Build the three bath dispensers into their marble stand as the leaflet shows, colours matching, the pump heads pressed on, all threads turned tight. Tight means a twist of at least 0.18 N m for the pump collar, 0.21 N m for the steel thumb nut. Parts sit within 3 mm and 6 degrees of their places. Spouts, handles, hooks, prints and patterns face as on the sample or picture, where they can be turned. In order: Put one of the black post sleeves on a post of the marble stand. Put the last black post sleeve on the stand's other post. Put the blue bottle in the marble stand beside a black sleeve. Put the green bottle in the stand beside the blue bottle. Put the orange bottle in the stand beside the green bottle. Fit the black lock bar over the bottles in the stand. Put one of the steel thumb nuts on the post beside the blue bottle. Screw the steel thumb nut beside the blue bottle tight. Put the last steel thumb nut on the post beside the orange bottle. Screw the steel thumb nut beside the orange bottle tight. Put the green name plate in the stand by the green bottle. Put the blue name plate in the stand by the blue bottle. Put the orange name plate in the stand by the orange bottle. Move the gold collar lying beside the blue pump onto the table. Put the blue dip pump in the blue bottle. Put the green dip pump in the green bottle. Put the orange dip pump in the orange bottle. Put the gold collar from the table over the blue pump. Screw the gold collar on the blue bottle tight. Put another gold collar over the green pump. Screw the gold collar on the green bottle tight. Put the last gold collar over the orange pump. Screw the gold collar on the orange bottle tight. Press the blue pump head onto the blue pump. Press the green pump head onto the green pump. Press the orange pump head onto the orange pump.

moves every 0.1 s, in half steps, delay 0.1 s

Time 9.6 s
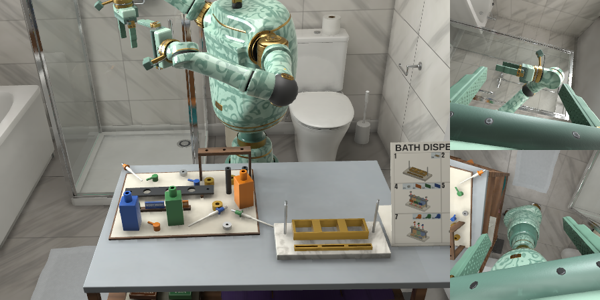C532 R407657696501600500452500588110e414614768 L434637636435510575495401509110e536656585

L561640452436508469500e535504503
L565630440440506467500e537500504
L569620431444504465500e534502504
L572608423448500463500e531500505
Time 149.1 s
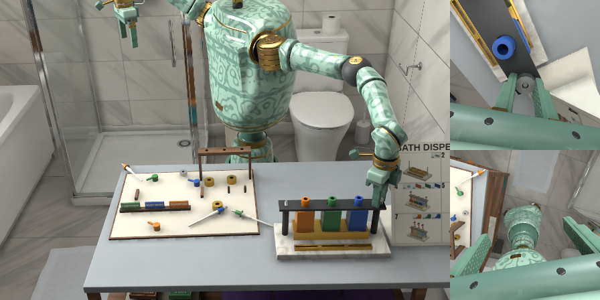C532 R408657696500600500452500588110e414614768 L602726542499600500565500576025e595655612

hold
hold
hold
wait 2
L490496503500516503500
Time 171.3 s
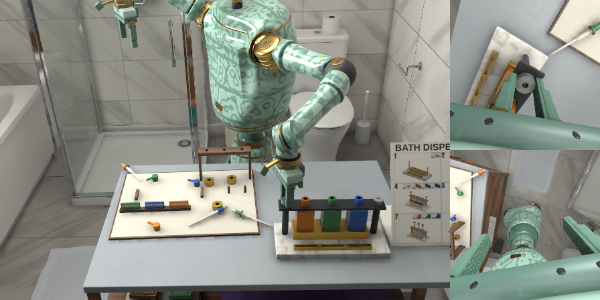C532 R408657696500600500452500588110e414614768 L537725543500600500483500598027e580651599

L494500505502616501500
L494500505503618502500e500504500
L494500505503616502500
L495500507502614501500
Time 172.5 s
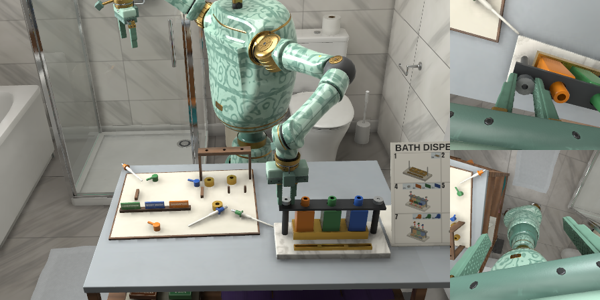C532 R407657696500600500452500588110e414614768 L536725543500600500600500506025e579649599

L498498503502450501510
L498498503502400501500e505508503
L499500502500378500500
L500500500500378500500
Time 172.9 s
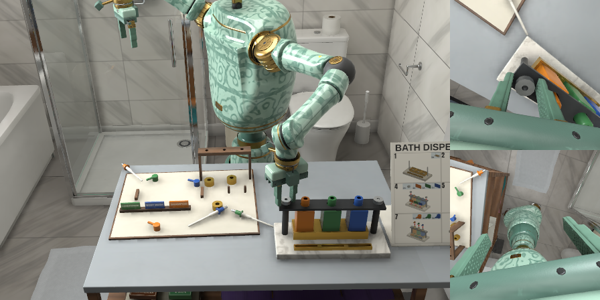C532 R407657697501600500453500588110e414614768 L536725544499600501587500550035e579650599

L503500500500378500500
L500498500500380500500
L500498500501380498500
L500500500501380498500e501510498
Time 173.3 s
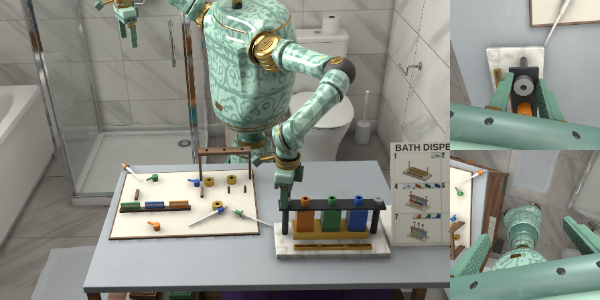C532 R407657696500600500452500588110e414614768 L536725544499600501516500599035e579650599

L502500501501380498500
L499498502500378500500
L502500501500378497500
L500498500500378497500
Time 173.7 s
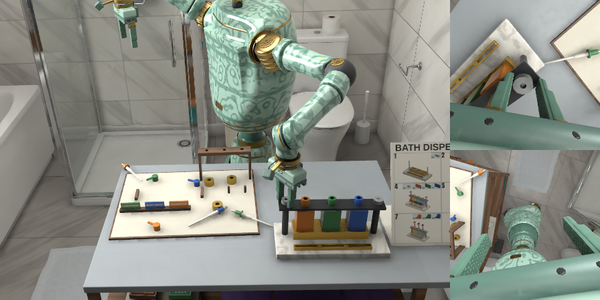C532 R407657696500600500452500588110e414613768 L536725544499600501433499574035e580651599

L500500500500380500500
L499500502500378500500e503508502
L502498501500380500500
L500498500501378498500
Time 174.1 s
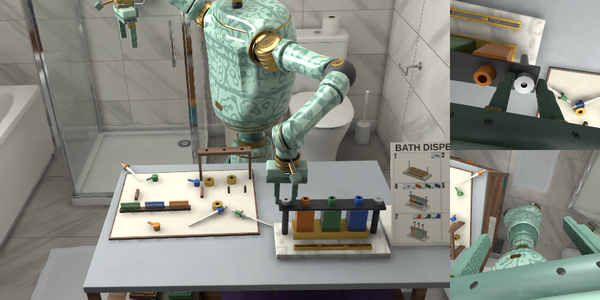C532 R407657696500600500453500588110e414614768 L536725544499600500400499506035e580652599

L500498500501378498500
L499500502500378500500
L500500503500380500500
L502500501501380498500e503506502
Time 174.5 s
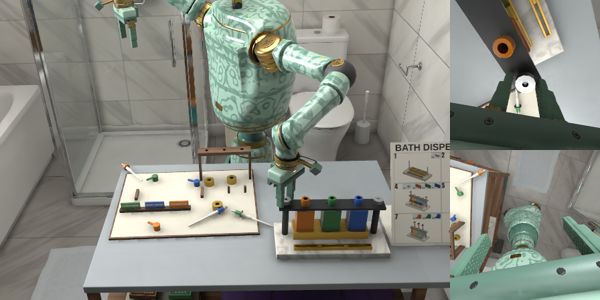C532 R407657696500600500452500588110e414614768 L536725544499600500441500419035e580652599

L502500501501380498500
L500498500500380500500
L500500500501380498500
L500498500501394498485
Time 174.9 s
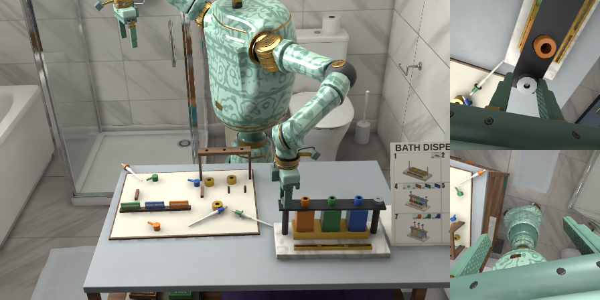C532 R407657696500600500452500588110e414614768 L536725544499600500514500401035e580653599

L499500502500478500500e503506502
L502500501499566502500
L502498501499612502500
L502498501500620500500
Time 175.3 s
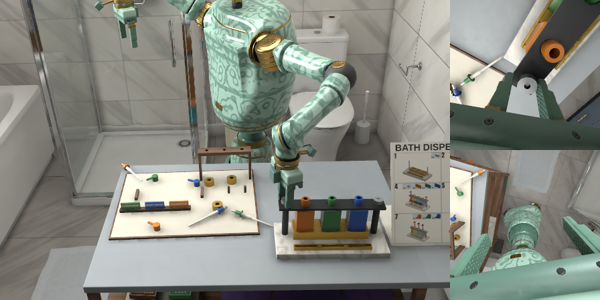C532 R407657696500600500452500588110e414614768 L536725544499600500524501403035e580653599

L499500502500622500500
L499500504500620500500
L499500502499622502500e502502501
L499500502500622500493
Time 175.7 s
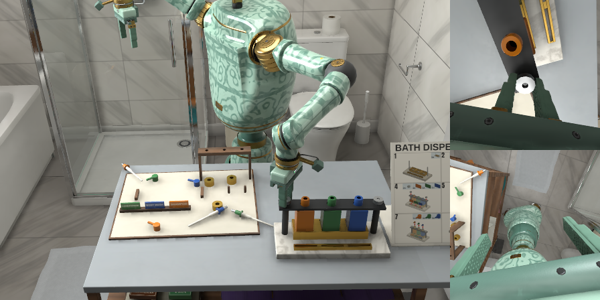C532 R407657696500600500452500588110e414614768 L536725544500600500439500421026e580652599

L499500502499620502500
L499500502500620503504
L499500502499620502500
L497500500499620502500
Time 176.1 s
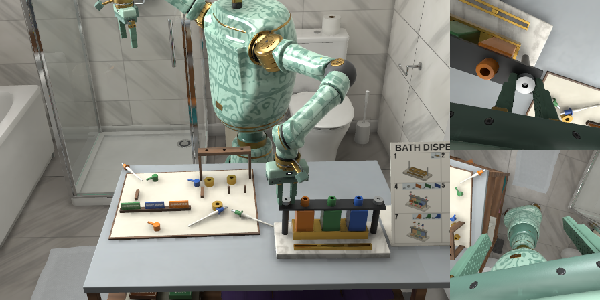C532 R407657696500600500452500588110e414614768 L536725544500600501400500497025e580651599

L497500500500622503500e500502500
L497500500500620503500
L497500500500622503500
L496500502500620503500
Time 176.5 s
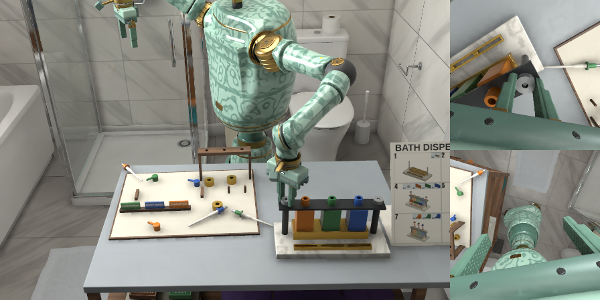C532 R407657696500600500452500588110e414614768 L537725544500600500434500576025e580651599

L496500502500622503500
L496500502500620503500e502502501
L496500502500622503500
L495500504502622501500
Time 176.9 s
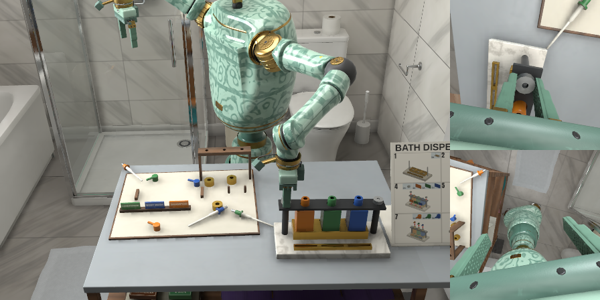C532 R407657696500600500452500588110e414614768 L537725543500600500517500599025e580650599

L495500504500622500500
L495500504500620503500
L495500504500620503500e500502500
L497500505502614501500
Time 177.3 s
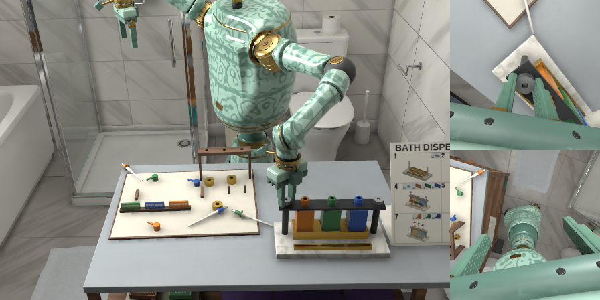C532 R407657696500600500452500588110e414614768 L537725543500600500587500548025e579649599

L497500505502572501500
hold
hold
L497500505502500501500
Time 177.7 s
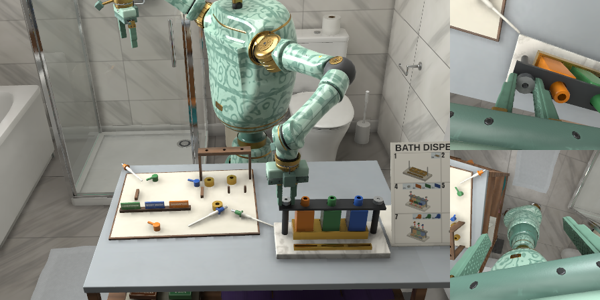C532 R407657696500600500452500588110e414614768 L536725543500600500600500507025e579649599

hold
L499498502500500500500
hold
hold
hold
L500498500500500500500
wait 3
L499498502500490500510
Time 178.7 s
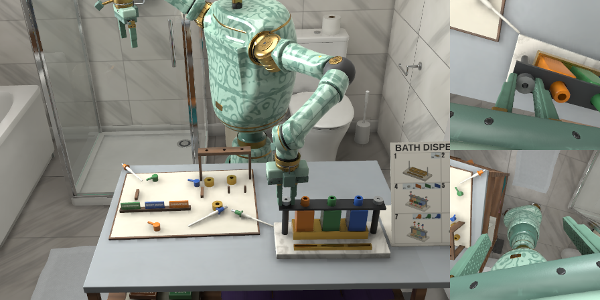C532 R407657696500600500452500588110e414614768 L536725543500600500600500507025e579650598

L498500503502450501500
L497500505502406501500
L499500504500382500500
L502498501500378500500
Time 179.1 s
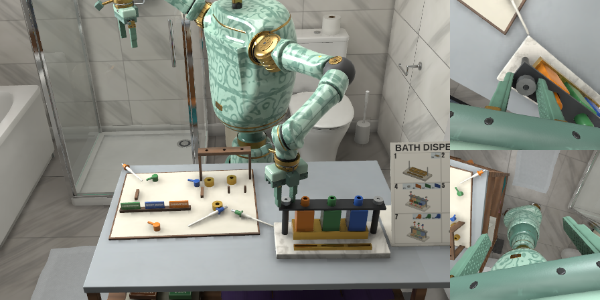C532 R407657696500600500452500588110e414614768 L536725544499600501586500551035e579650598

L502500501500380500500e505504503
L500500500500378500500
L499500502501378498500
L502498501501378498500
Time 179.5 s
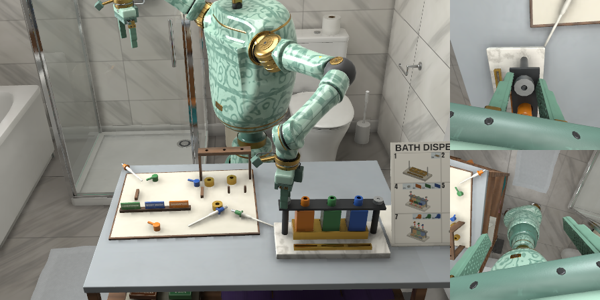C532 R407657696500600500452500588110e414614768 L536725544499600500515500599035e579650599

L502498501500380500500e505504503
L500498500500380500500
L500500500500380500500
L500500500501380498500
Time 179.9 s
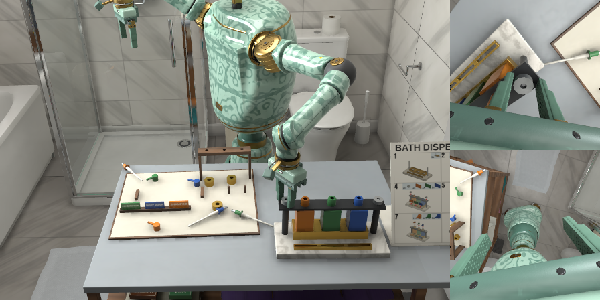C532 R407657696500600500452500588110e414614768 L536725544499600501432499573035e580651599

L502500501501380498500
L500498500501378498500e503508502
L502500501500380500500
L499500502500378500500
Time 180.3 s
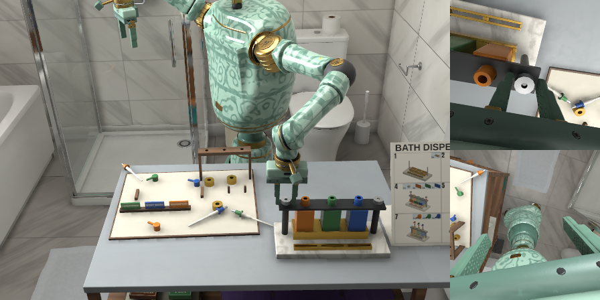C532 R407657696500600500452500588110e414614768 L536725544499600501400499493035e580651599

L499498502501380498500
L500498500501380498500
L500500500501378498500
L502500501500378500500e503510500
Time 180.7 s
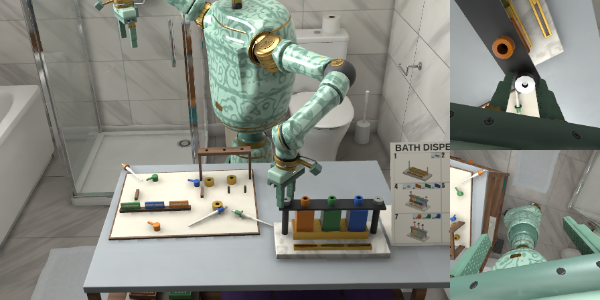C532 R407657696500600500452500588110e414614768 L536725544499600501442500419035e580652599

L502498501500378500500
L500498500500378500500
L502500501503380500500
L499500502503396500485
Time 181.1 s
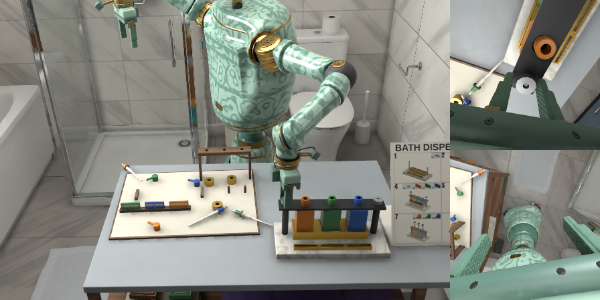C532 R407657696500600500452500588110e414614768 L536725544499600500527500404035e580653599

L499500502500478500500
L500500500500566500500
L499500504500614500500
L500500503499622502500e503502502
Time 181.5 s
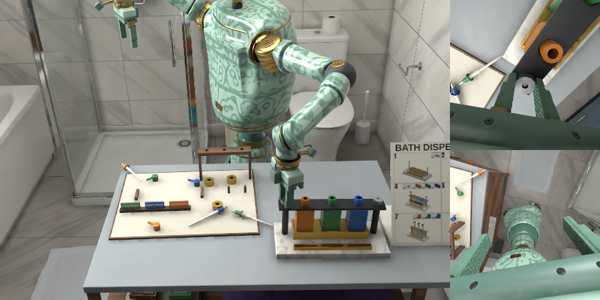C532 R407657696500600500452500588110e414614768 L536725543499600501525501403027e580652599

L500498503499624502500
L499498502499624502490
L499498502499620502500
L499498502499620502500
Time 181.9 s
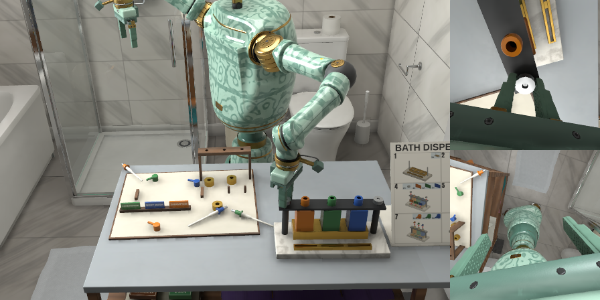C532 R407657696500600500452500588110e414614768 L536725544500600501440500420027e580652599

L499498502499622502500
L499498502499622502500e503502502
L499498502499622504500
L497498500499622504500
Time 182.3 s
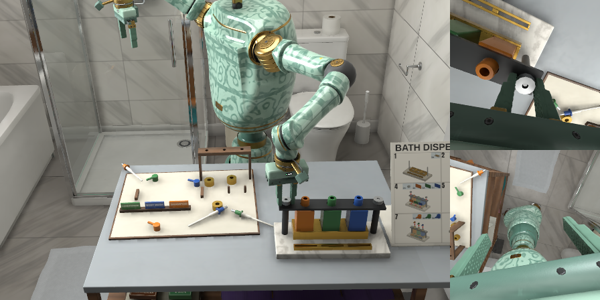C532 R407657696500600500452500588110e414614768 L536725544500600501400500496027e580652599

L497498500500622503500
L497500500500620503500
L497500500500622503500
L497500500500624503500e500500500
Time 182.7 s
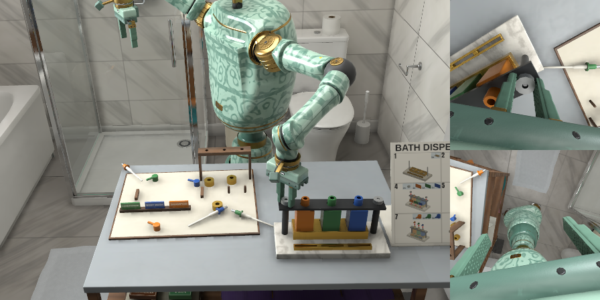C532 R407657696500600500452500588110e414614768 L537725544500600501434500575027e579651599

L496500502500622503500
L496498502500622503500
L496498502500620503500
L496498502500624503500e502502501
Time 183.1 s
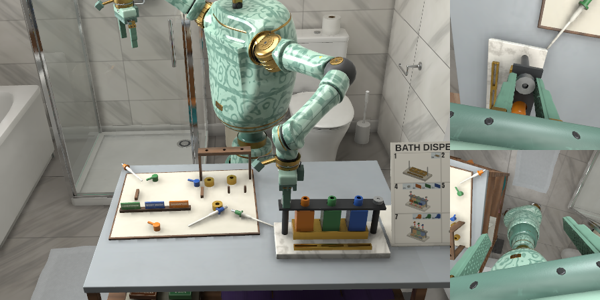C532 R408657696500600500452500588110e414614768 L537725544500600500517500598027e579650599

L496498502500620503500
L495498504500622503500
L495498504500622503500
L497498505500612503500
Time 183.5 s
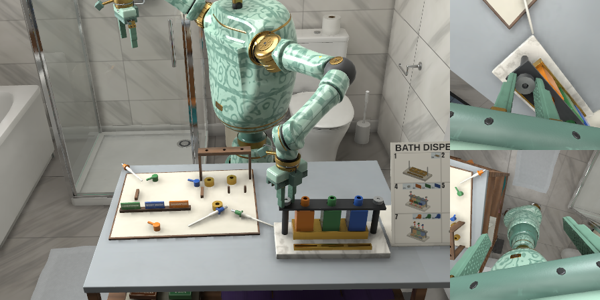C532 R407657696500600500452500588110e414614768 L537725543500600500587500549027e579650599

L497498505500572503500
L497498505502528501500
hold
hold
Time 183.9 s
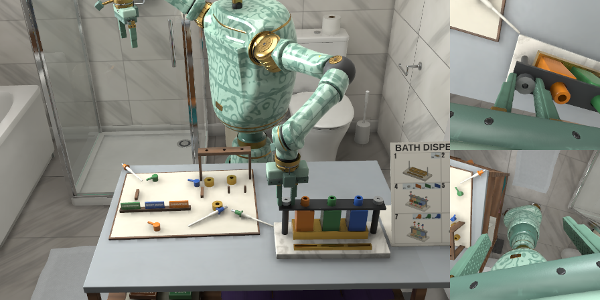C532 R407657696500600500452500588110e414614768 L536725543500600500600500507027e579649598

L499498502500500500500
hold
hold
hold
L500498500500500500500
hold
hold
hold
L500500500500500500500
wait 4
L499498502502448501510
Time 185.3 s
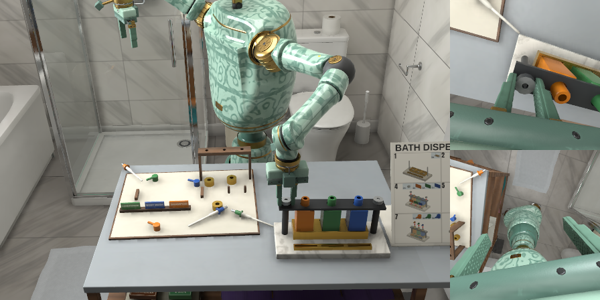C532 R407657696500600500452500588110e414614768 L536725543500600500600500506027e579649598

L498498503502398501509
L498500503502380501500
L500500503500380500500
L502498501500378500500e503506500
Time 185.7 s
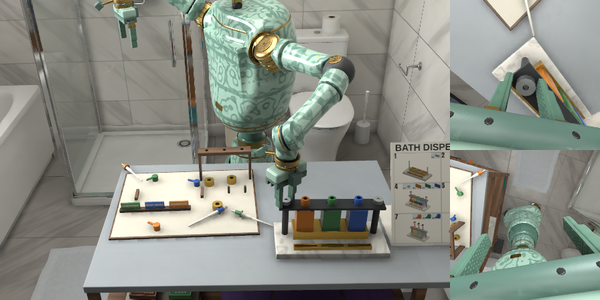C532 R407657696500600500453500588110e414614768 L536725544499600501573500568036e579649598

L500498500501378498500
L500500500501378498500
L500500503501378498500
L500498503500380500500
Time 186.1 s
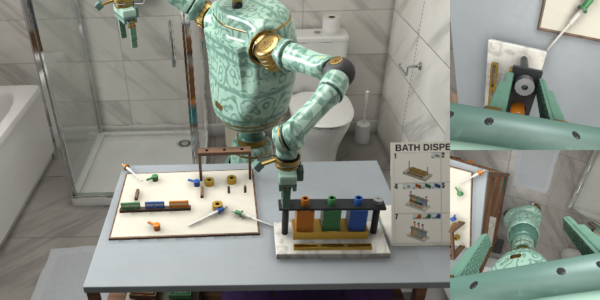C532 R407657696500600500452500588110e414614768 L536725544499600501493499600036e579650598

L500498500500378500500e503506502
L500500500501378498500
L500500500501378498500
L500498500501378498500
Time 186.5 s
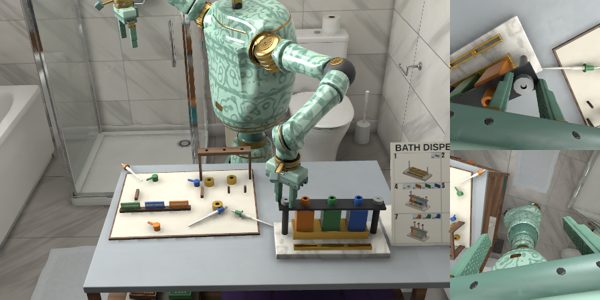C532 R407657696500600500452500588110e414614768 L536725544499600501418499557036e579650599

L502498501500378500500
L502500501500380500500e505504503
L502500501501380498500
L499500502501380498500
